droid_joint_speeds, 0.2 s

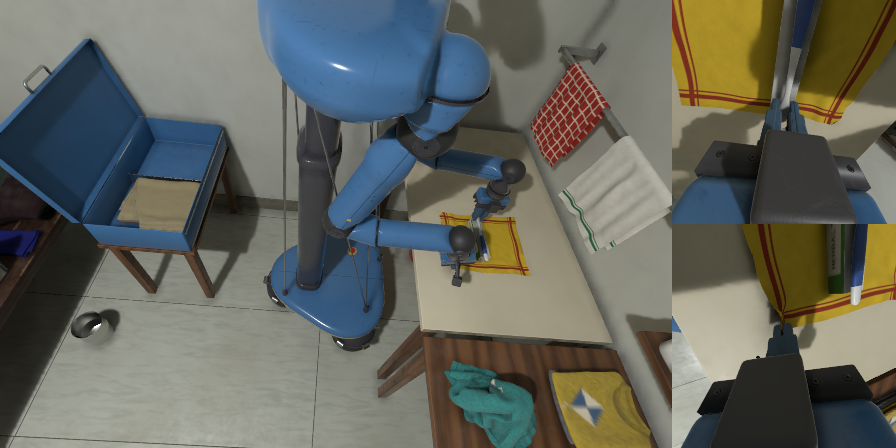R joints 9 -26 128 15 -84 -100, 344 -199 310, 34 21 -92, 94 0 34, 2. L joints -31 14 95 0 -109 -59, 451 -10 332, 0 0 -100, -100 0 0, 12. Torso joints 666. Base. Camera -110 -730 1215, 6 58 -81, 99 4 10

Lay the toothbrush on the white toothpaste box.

[0.00, 0.00, 0.00, 0.00, 0.00, 0.00, 1.00, 0.00, 0.00, 0.00, 0.00, 0.01, 0.00, 0.72, 0.000, 0.000, 0.000, 0.00]
